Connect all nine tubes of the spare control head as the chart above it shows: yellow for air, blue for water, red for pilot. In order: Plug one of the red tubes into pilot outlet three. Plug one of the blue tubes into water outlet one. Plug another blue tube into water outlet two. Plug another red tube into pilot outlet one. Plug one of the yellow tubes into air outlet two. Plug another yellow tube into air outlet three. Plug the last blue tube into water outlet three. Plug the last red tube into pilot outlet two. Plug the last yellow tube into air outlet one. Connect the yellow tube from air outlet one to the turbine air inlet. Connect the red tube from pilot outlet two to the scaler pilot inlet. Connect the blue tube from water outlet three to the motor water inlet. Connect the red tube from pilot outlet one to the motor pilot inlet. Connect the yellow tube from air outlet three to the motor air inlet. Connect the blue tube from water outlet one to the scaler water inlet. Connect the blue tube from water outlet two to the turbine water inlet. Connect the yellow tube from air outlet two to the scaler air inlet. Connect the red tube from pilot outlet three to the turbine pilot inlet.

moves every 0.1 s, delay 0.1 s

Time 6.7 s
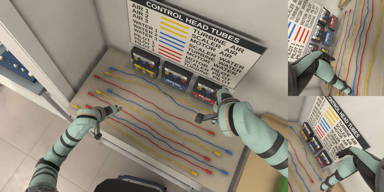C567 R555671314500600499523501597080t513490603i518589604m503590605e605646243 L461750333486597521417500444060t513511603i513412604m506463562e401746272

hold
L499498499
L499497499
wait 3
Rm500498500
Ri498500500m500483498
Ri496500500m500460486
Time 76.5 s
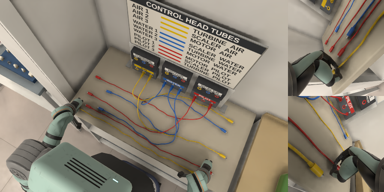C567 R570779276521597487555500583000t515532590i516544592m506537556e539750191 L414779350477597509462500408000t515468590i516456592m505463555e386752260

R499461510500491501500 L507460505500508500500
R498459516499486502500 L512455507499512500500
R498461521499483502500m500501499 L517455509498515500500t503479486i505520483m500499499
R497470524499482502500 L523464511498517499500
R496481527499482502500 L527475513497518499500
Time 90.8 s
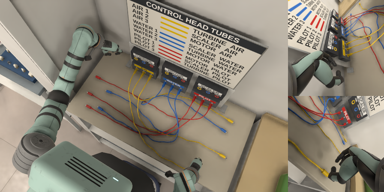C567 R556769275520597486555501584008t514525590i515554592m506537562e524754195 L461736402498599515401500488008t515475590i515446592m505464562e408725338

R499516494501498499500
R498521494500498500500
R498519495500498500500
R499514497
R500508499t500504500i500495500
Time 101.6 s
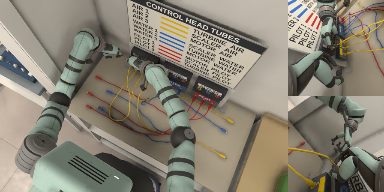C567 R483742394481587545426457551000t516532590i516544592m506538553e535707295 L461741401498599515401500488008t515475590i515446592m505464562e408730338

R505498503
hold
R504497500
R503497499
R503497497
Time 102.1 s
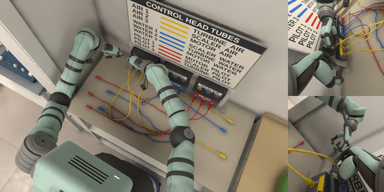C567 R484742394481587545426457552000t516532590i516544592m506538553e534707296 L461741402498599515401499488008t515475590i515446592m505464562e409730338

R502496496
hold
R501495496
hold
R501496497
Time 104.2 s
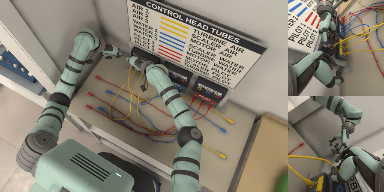C567 R484739391481587545426457552007t515525590i515554592m505536562e541705294 L460742401497599515401499486008t515475590i515446592m505464562e407731338

R508460476497498498500e529470495 L493503487501492501500
R513458475496498497500 L492503485501491500500
R524465474496498497500 L491504484500490500500
R534475474496498497500 L490505483500489501500
R542487475496498497500 L490505482501488501500e492513484
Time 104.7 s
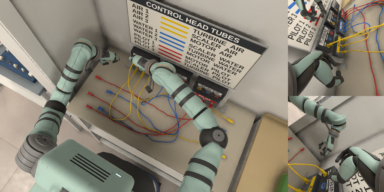C567 R491720379484590541423463552007t515525590i515554592m505536562e559691290 L456744394494599516405499470008t515475590i515446592m505464562e401738331

R547495476496498497500 L490504481501488501500e493513483
R548497477496498497500 L490504481501489501500
R547499477496498497500 L489505481501489501500
R547499478496498497500 L488505481500489501500
R547499478496498497500 L488504481500489501500
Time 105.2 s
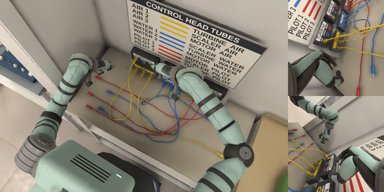C567 R519717365489593535419471552007t515525590i515554592m505536562e578689274 L449748383488598516415499447008t515475590i515446592m505464562e394745319

R547498477496498497500e519496476 L488504480501488501500
R548498477496498496500 L487505479501488501500
R548499477496499496500 L487505478500489501500e495510480
R547499478496499497500 L487504478500489501500e496510479
R547499478496498497500 L485504477501489501500e494509478
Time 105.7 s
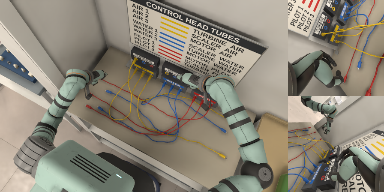C567 R543717355494596529417479551007t515525590i515554592m505536562e587687263 L443751373484598514427498431008t515475590i515446592m505464562e390750310

R547499478497498497500 L484505476501489501500
R547498478497498497500 L484507476500488501500
R547498478496498496500 L485508477500488501500
R547498478496499496500 L486511478501489501500
R546499478496499497500 L487514480501490501500
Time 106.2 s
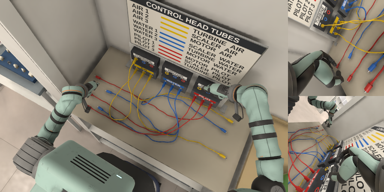C567 R569717343499597523414487550007t515525590i515554592m505536562e592686252 L434755360480597512445499417008t515475590i515446592m505464562e386755296

R546499478496498497500e502493490 L490516484500491501500
R546498478497498496500 L492516488500492501500
R544498479497498496500 L494515492501495500500
R540499480497499497500 L496513495500497500500
R532499484497499497500 L498509498500498500500
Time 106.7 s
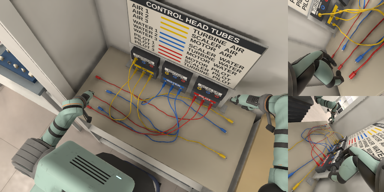C567 R595717331504598517412495547007t515525590i515554592m505536562e594683247 L429764352477597510459500409008t515475590i515446592m505464562e383755282

R523499488 L499506499500498500500
R515498491 L499504499
R509498494499500499500e499504502 L499503499
R504498497
R501499498499500499500 L499500500
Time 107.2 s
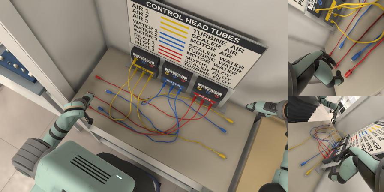C567 R608717325506599514412499547007t515525590i515554592m505536562e594683247 L429768352477597509461499408008t515475590i515446592m505464562e382755279

hold
hold
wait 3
R498498500
hold
R498499500
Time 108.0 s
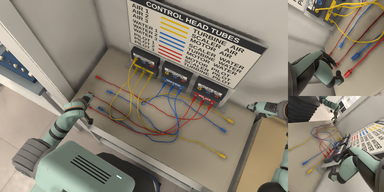C567 R608717325507599513412500547007t515525590i515554592m505536562e594683247 L429768352477597509461499408008t515475590i515446592m505464562e382756279

hold
hold
L501506497
L502514495501499500500
L501519495
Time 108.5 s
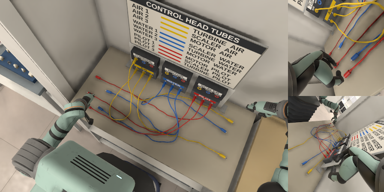C567 R608717325507599513412500547007t515525590i515554592m505536562e594683248 L429770351477597509461499408008t515475590i515446592m505464562e382756279

L501521496
L501517497
L500511498t500498500i500503500
L499506499t500496500i501505500
L499503500
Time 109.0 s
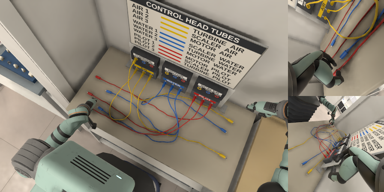C567 R608717325507599513412500547007t515525590i515554592m505536562e593683248 L430779350477597510462500408007t515475590i515446592m505464562e380755275

Li501505500
Lt500498500i500505500
L499499499i500505500
Lt500497500i501505500
Lt500497500
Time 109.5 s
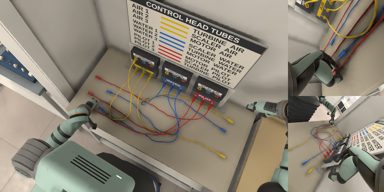C567 R608717325507599513412500547007t515525590i515554592m505536562e593683248 L430781350477597510462500408000t515471590i515454592m505464562e379755275

Lt500497498i501504497
Lt501488493i502512491m500500498
Lt503481487i504518485m500500497
Lt503479486i504520484
Lm500500497
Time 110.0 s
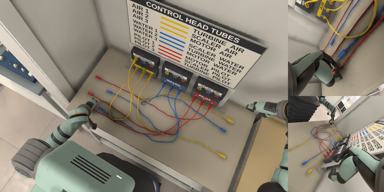C567 R608717325507599513412500547007t515525590i515554592m505536562e593683248 L430781350477597510462500408000t515469590i516456591m505464560e379755274

L499497500
L499490500t503480487m500500497
L500480500500501499500
L504469502500505498500
L508461505501509497500t503479486m500500498
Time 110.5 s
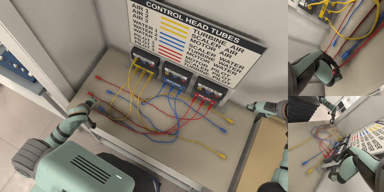C567 R608717325507599513412500547007t515525590i515554592m505536562e593683248 L430776350477597510461500408000t515468590i516456592m505464556e380755275

L511457507501514496500e501498530
L513455509500517495500t503481487m500500498e499494538
L517456508500517494500e502492540
L521459506501517494500t504480486i505520483m500499499e504491540
L528466502501518494500
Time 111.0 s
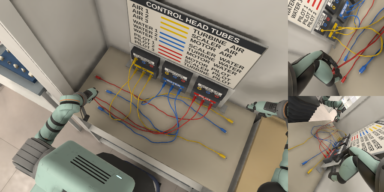C567 R608717325507599513412500547007t515525590i515554592m505536562e593683248 L438753354489598516439506421000t515468590i516456592m505464554e381753292

L536471498500518493500
L543477495500518493500
L548484492501517494500e530499526
R499498499 L551490489500516494500e536503518
L552493488500515494500e538503513
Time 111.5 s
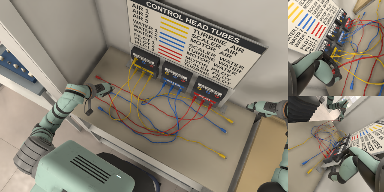C567 R608717325507599513412500547007t515525590i515554592m505536562e594683247 L460739353506598518417515446000t515468590i516456592m505463553e390750311

L552494487501514495500e538503509
L552496486501514495500e538502507
L552497487500513494500e537501505
L552497487500513494500e537500504
L552496487500514494500e537497503
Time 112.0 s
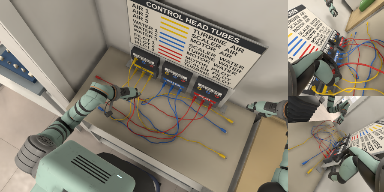C567 R608717325507599513412500547007t515525590i515554592m505536562e594683247 L490737347519597515407523470000t515468590i516456592m505463553e411750317

L552496487501514494500e536495502
L552497487501514495500e530490508
L552497487500514495500e525485515
L552496487500514494500e523480519
L551496488501513494500e524477519
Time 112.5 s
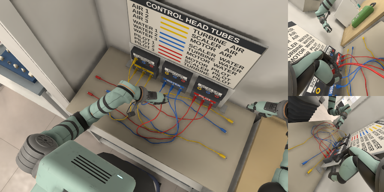C567 R608717325507599513412500547007t515525590i515554592m505536562e594683247 L520735340530595509405531496000t515468590i516456592m505463553e429745322

L551497488501513494500e525473520
L551497487500514494500e526468521
L551498488500513494500e530464518
L551500490501512494500e534463511
L547509494501510495500e537471499
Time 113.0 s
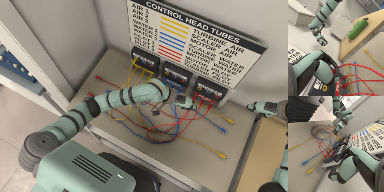C567 R608717325507599513412500547007t515525590i515554592m505536562e594683247 L550734333540592501410539521000t515468590i516456592m505463553e444728333

L543517500500508496500
L533518506
L522516510501501498500
L512510510501500499500
L505504509
